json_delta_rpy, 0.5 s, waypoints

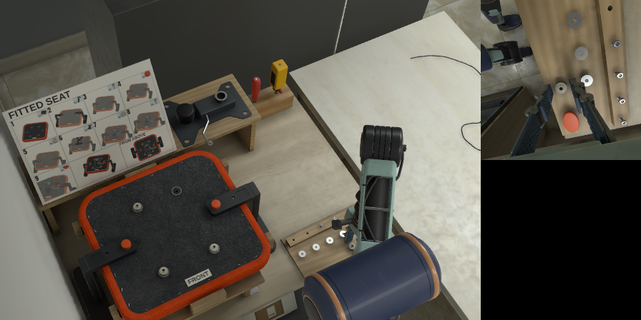R 310 -236 35, 0 0 -100, 100 0 0, 36. Base. Camera -265 526 1865, 46 -27 -84, -47 -88 3

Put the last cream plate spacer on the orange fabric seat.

{"arm": {"position": {"x": 0.5, "y": 0.1, "z": -0.6}, "rotation": {"roll": -0.1, "pitch": 0.3, "yaw": 0.4}, "grip": 0.09}, "base": {"forward": -0.1, "left": -0.2, "turn_left": 0.0}}
